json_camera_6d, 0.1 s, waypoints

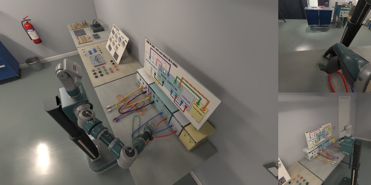R -10 457 1014, -1 96 27, -100 1 -7, 18, tips 15 24 124, 15 70 125, 7 43 74, -10 40 66, -21 39 60. Base. Camera 1979, 1 -65 -76
{"arm": {"position": [-0.010, 0.457, 1.014], "rotation": [0.073, 0.274, -0.959, -0.997, 0.014, -0.072], "gripper": 0.018, "thumb": [0.015, 0.024, 0.124], "index": [0.015, 0.070, 0.125], "middle": [0.007, 0.043, 0.074], "ring": [-0.010, 0.040, 0.066], "little": [-0.021, 0.039, 0.060]}, "base": [0.000, 0.000, 0.000]}

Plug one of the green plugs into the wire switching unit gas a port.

{"arm": {"position": [-0.011, 0.465, 1.024], "rotation": [0.083, 0.278, -0.957, -0.997, 0.029, -0.078], "gripper": 0.018, "thumb": [0.015, 0.025, 0.124], "index": [0.015, 0.071, 0.125], "middle": [0.007, 0.044, 0.072], "ring": [-0.010, 0.040, 0.065], "little": [-0.022, 0.039, 0.060]}, "base": [0.000, 0.000, 0.000]}
